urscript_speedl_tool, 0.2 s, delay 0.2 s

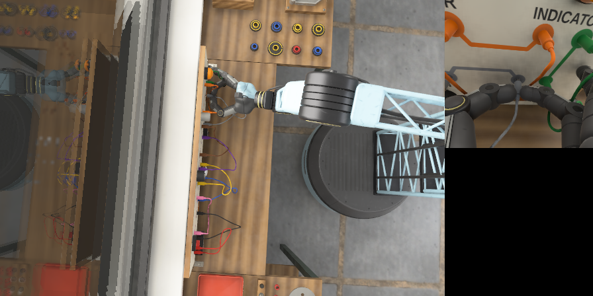R -30 1374 318, -92 36 16, 14 -8 99, 3, tips 0 -16 159, 30 94 176, 0 11 162, -30 94 176. Base. Camera 1467, 1 100 9, 100 -1 0

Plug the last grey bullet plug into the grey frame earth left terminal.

speedl(in_tool([-0.002, 0.000, 0.000, 0.02, 0.51, -0.17]), a=5)
rq_move(255)
set_thumb([0.000, 0.000, 0.000])
set_index([0.000, 0.000, 0.000])
set_middle([0.000, 0.000, 0.000])
set_ring([0.000, 0.000, 0.000])
set_base([0.000, 0.000, 0.00])
